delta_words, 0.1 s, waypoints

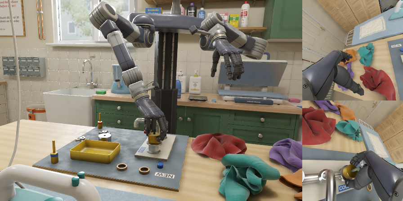R 19 267 733, 1 100 0, 68 0 -73, 49, tips 15 15 124, 24 79 126, 6 79 125, -10 40 66, -21 40 59. L 266 42 783, 0 100 0, -28 0 96, 96, tips 15 12 123, 21 -106 124, 4 -106 125, -13 -107 122, -28 -104 102. Base. Camera 352, 0 18 98, 100 -3 0

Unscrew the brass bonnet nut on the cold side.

R right 1 up 1 near 2 cw 7 open 1t500501500i500500500m500500501r500500500l500500500 L away 1 tipaway 0 B500500500
